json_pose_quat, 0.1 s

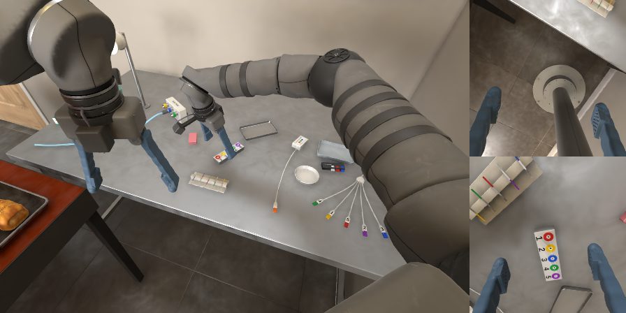R 660 -238 74, 8 -25 -97, 95 30 0, 108. L 416 15 277, 0 0 -100, -41 -91 0, 124. Camera 94 -34 610, 65 -30 -70, -42 -91 0
{"right": {"position": [0.660, -0.238, 0.074], "rotation": [0.105, 0.585, 0.801, -0.078], "gripper": 0.108}, "left": {"position": [0.416, 0.015, 0.277], "rotation": [0.001, 0.978, -0.209, 0.000], "gripper": 0.124}}

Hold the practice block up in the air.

{"right": {"position": [0.660, -0.238, 0.042], "rotation": [0.109, 0.585, 0.800, -0.077], "gripper": 0.068}, "left": {"position": [0.416, 0.016, 0.277]}}
